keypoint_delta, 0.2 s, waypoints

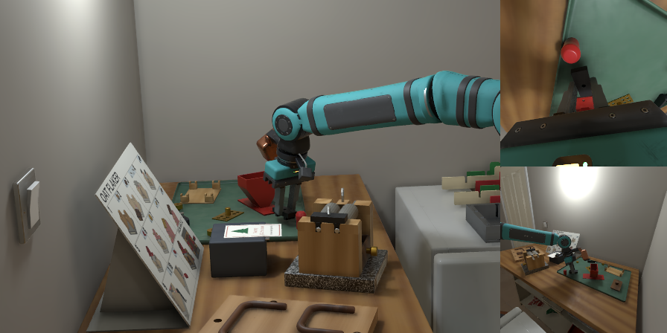R 54 575 1851, -13 97 23, -85 1 -53, 25. Base. Camera 616, -1 25 97, 100 5 0

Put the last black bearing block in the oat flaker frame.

R507456490488499495507499504 B500500500
